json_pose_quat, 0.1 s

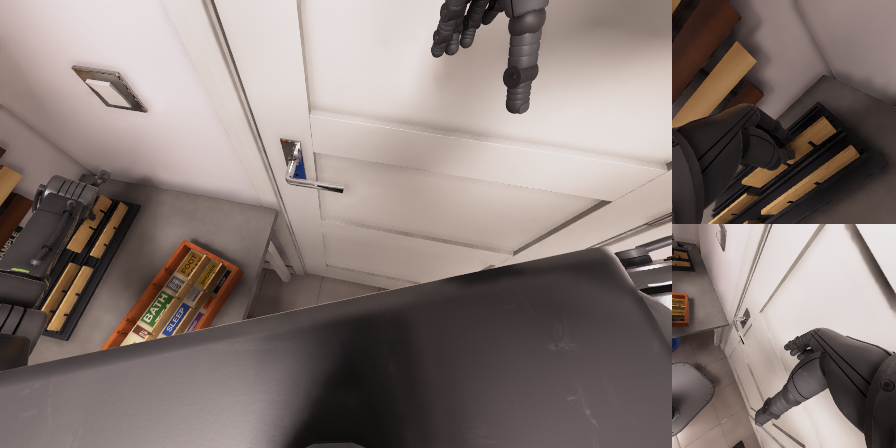R 290 -160 570, -25 -3 -97, 96 9 -25, 81, tips 13 -10 103, 18 89 104, 3 90 105, -11 90 102, -24 88 86. L 539 526 72, 3 7 -100, -41 -91 -8, 0, tips 13 -34 104, 20 -44 105, 5 -45 105, -8 -33 51, -17 -33 46. Base. Head -12 66. Camera 112 -11 729, 40 -8 -91, -20 -98 0
{"right": {"position": [0.290, -0.160, 0.570], "rotation": [0.084, -0.667, -0.735, 0.093], "gripper": 0.081, "thumb": [0.013, -0.010, 0.103], "index": [0.018, 0.089, 0.104], "middle": [0.003, 0.090, 0.105], "ring": [-0.011, 0.090, 0.102], "little": [-0.024, 0.088, 0.086]}, "left": {"position": [0.539, 0.526, 0.072], "rotation": [0.040, -0.976, 0.212, -0.009], "gripper": 0.000, "thumb": [0.013, -0.034, 0.104], "index": [0.020, -0.044, 0.105], "middle": [0.005, -0.045, 0.105], "ring": [-0.008, -0.033, 0.051], "little": [-0.017, -0.033, 0.046]}, "base": [0.000, 0.000, 0.000], "head": [-0.202, 1.151]}

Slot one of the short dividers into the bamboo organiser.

{"right": {"position": [0.289, -0.160, 0.570], "rotation": [0.083, -0.667, -0.735, 0.093]}, "left": {"position": [0.515, 0.501, 0.104], "rotation": [0.043, -0.951, 0.305, -0.008], "gripper": 0.001, "thumb": [0.017, -0.063, 0.087], "index": [0.016, -0.028, 0.097], "middle": [0.004, -0.030, 0.096], "ring": [-0.008, -0.033, 0.049], "little": [-0.017, -0.033, 0.044]}, "head": [-0.202, 1.150]}
